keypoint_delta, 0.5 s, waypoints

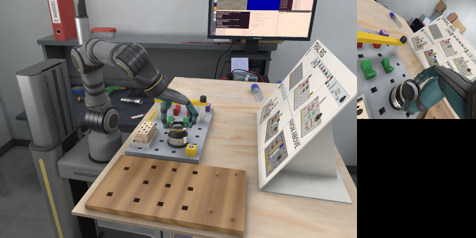R -4 362 703, 2 100 1, 99 -2 12, 53, tips 12 5 104, 17 72 105, 4 71 105. Base. Camera 438, 0 44 90, 100 1 0

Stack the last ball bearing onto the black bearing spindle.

R501510494512499510483500507t500505500i500497500m500497500 B500501500
